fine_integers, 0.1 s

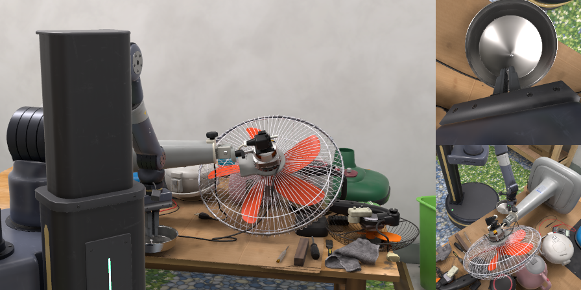R 377 -420 35, 0 0 -100, 7 100 0, 7. Camera -1120 416 683, 79 -57 -22, -58 -82 1
37727,-41974,3526,-1159,-31375,-47,668

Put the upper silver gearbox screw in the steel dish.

37729,-41983,3510,-1161,-31371,-58,43
